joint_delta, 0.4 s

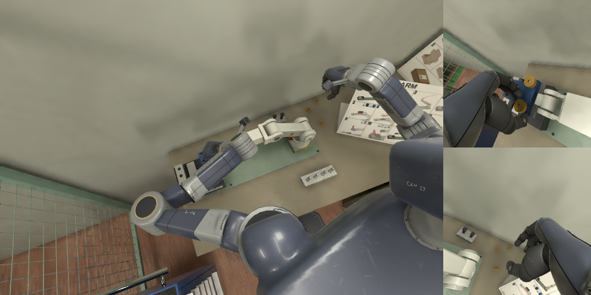R joints 48 51 -59 118 28 -105 42, 474 -216 364, 1 0 -100, 99 -17 1, 19, tips 14 23 124, 15 71 126, 7 43 74, -9 40 66, -22 39 59. L joints 53 77 -102 119 39 -103 115, 423 248 282, 0 0 -100, -65 -76 0, 33, tips 15 -23 124, 24 -71 126, 6 -71 125, -10 -40 66, -21 -39 60. Torso joints 708. Base. Camera 98 245 1065, 41 -3 -91, -34 -93 -13

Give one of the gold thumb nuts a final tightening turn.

R500500500500500500500499t500500500i500500500m499500500r500500500l500500499 L504498497498499504499490t500493500i500508500m501507500l500500500 B500500500
